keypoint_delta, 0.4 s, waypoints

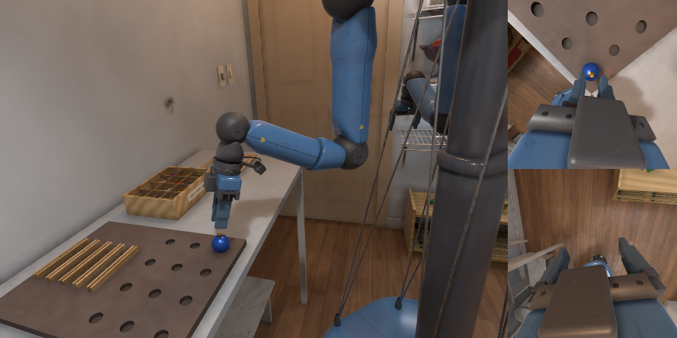R 632 397 1345, 3 94 34, 100 0 -9, 94. L -119 378 634, -26 96 -9, -33 0 94, 26. Base. Camera 477, -4 37 93, 100 9 0

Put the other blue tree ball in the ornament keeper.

R500500500 L498531497499499501499500501 B500500500
